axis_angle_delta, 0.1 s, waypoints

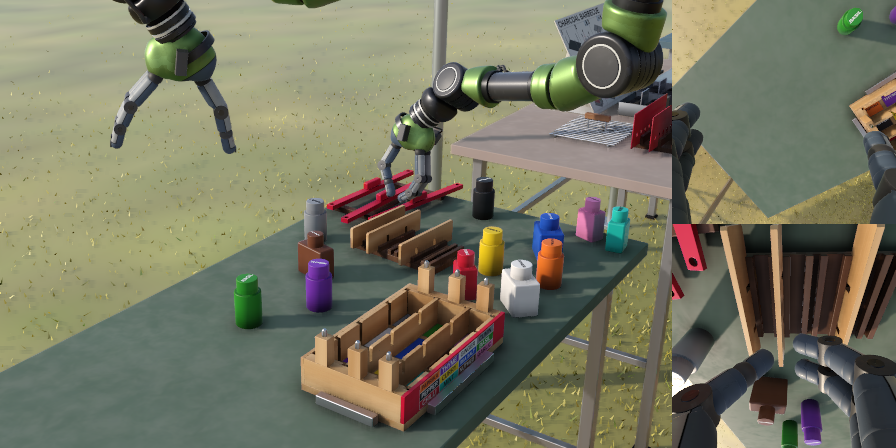R 491 -454 901, 20 21 -96, -88 47 -8, 16, tips 0 -17 145, 12 16 146, -12 16 146. L 737 87 1164, 17 -2 -99, -92 -36 -15, 126, tips 0 75 145, 12 -74 147, -12 -74 147. Base. Camera 310 1200 1529, 17 -91 -39, -98 -18 -1

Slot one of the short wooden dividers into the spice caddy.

right position: 0.2 -1.0 -0.5; rotation: 0.06 0.05 -1.00 5.2; thumb: 0.0 0.0 0.0; index: 0.0 0.0 0.0; middle: 0.0 0.0 0.0
left position: 0.0 0.0 0.0; rotation: 0.41 0.71 -0.57 0.6
base: 0.0 0.0 0.0
